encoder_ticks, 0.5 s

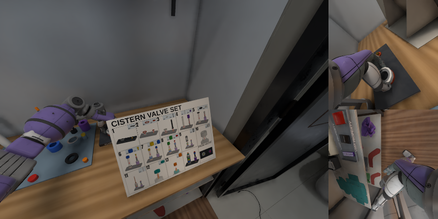R joints -22 30 -9 104 -101 43 -116, 140 -107 677, 11 99 -13, 17 -14 -97, 96, tips 15 -12 123, 21 106 124, 4 106 125, -13 107 122. L joints 65 49 -25 62 87 -78 -69, 545 376 864, 1 0 -100, -50 87 -1, 47, tips 16 -14 124, 24 -76 125, 6 -77 125, -10 -43 55. Torso joints 440. Base. Head 9 37. Camera 168 13 1337, 79 12 -61, 15 -99 0
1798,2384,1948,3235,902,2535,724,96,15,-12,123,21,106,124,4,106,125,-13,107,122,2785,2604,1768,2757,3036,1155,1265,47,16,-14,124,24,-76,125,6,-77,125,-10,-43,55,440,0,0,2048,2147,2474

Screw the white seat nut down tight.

1798,2384,1948,3234,902,2535,724,96,15,-12,123,21,106,124,4,106,125,-13,107,122,2762,2615,1777,2792,3023,1188,1333,51,17,-12,125,24,-79,125,6,-78,125,-10,-42,56,440,0,0,2048,2147,2474
